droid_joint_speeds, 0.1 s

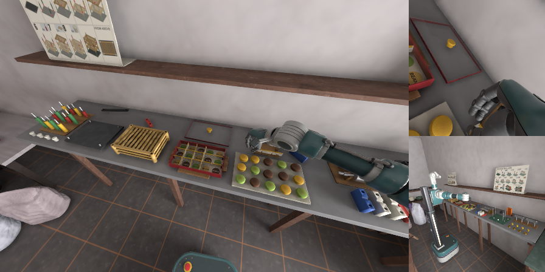R joints 77 59 -87 113 55 -52 41, 554 -142 61, 6 3 -100, 92 38 7, 12, tips 15 33 124, 24 61 125, 7 61 125, -10 40 66, -21 39 59. Torso joints 639. Base. Head 9 46. Camera 133 8 542, 69 11 -72, 15 -99 0

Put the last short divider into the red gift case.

[-0.07, 0.10, 0.08, -0.05, -0.31, -0.24, 0.53, 0.87, 0.000, 0.000, 0.000, 0.000, 0.000, 0.000, 0.000, 0.000, 0.000, 0.000, 0.000, 0.000, 0.000, 0.000, 0.000, 0.000, 0.000, 0.000, 0.00, 0.00, 0.00]
